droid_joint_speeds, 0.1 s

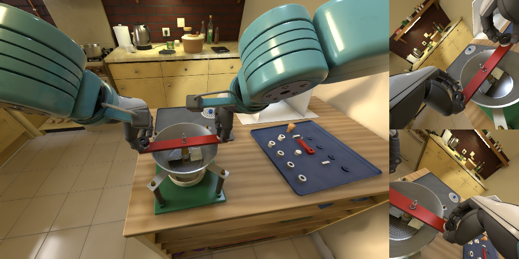R joints 143 26 -107 125 86 -75 98, 437 -60 1060, 0 0 -100, 100 2 0, 30, tips 16 24 125, 24 69 125, 6 70 125. L joints 139 43 -99 139 85 -84 96, 401 133 1062, 0 0 -100, -100 -1 0, 30, tips 16 -24 124, 24 -69 125, 7 -69 125. Torso joints 239. Base. Camera 180 3 1299, 74 2 -67, 3 -100 0

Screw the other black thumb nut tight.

[-0.32, 0.62, 0.13, -0.06, 0.26, 0.96, -2.40, 0.68, 0.000, 0.000, 0.000, 0.000, 0.000, 0.000, 0.000, 0.000, 0.000, 0.14, -0.79, -0.15, -0.49, 0.68, -0.78, 1.86, 0.68, -0.001, 0.011, 0.000, 0.000, 0.000, 0.000, 0.000, 0.000, 0.000, -0.006, 0.000, 0.000, 0.00]
